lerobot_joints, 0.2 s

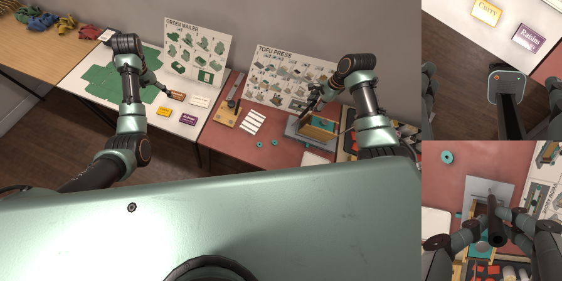R joints 15 44 83 42 -97 10, 487 -512 230, 6 -2 -100, 97 -25 6, 6, tips 0 -11 145, 12 12 146, -12 12 146. L joints 37 -6 76 -5 -113 92, 590 192 265, 0 0 -100, 0 -100 0, 126, tips 0 75 145, 12 -74 147, -12 -74 147. Torso joints 945. Base. Camera 113 -8 832, 39 -4 -92, -11 -99 0
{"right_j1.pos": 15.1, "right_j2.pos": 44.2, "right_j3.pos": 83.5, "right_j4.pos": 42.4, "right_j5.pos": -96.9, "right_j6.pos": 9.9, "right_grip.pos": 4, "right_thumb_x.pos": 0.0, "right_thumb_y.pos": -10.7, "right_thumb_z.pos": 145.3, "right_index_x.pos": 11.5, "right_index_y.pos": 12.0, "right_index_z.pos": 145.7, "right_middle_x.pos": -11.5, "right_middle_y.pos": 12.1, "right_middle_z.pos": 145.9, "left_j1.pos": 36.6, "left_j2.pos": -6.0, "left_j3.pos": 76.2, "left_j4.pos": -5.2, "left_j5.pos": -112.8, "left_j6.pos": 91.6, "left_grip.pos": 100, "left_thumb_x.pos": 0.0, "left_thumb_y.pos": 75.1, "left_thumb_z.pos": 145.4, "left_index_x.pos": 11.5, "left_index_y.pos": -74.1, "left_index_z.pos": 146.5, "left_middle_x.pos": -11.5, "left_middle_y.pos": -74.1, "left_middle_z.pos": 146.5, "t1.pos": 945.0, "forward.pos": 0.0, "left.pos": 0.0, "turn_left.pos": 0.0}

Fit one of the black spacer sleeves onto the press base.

{"right_j1.pos": 14.6, "right_j2.pos": 41.8, "right_j3.pos": 80.3, "right_j4.pos": 39.9, "right_j5.pos": -93.6, "right_j6.pos": 8.1, "right_grip.pos": 0, "right_thumb_x.pos": 0.0, "right_thumb_y.pos": 3.3, "right_thumb_z.pos": 139.3, "right_index_x.pos": 11.5, "right_index_y.pos": 0.8, "right_index_z.pos": 141.1, "right_middle_x.pos": -11.5, "right_middle_y.pos": 0.0, "right_middle_z.pos": 140.9, "left_j1.pos": 36.6, "left_j2.pos": -6.0, "left_j3.pos": 76.2, "left_j4.pos": -5.2, "left_j5.pos": -112.8, "left_j6.pos": 91.6, "left_grip.pos": 100, "left_thumb_x.pos": 0.0, "left_thumb_y.pos": 75.2, "left_thumb_z.pos": 145.4, "left_index_x.pos": 11.5, "left_index_y.pos": -74.1, "left_index_z.pos": 146.5, "left_middle_x.pos": -11.5, "left_middle_y.pos": -74.1, "left_middle_z.pos": 146.5, "t1.pos": 945.0, "forward.pos": 0.0, "left.pos": 0.1, "turn_left.pos": 0.0}
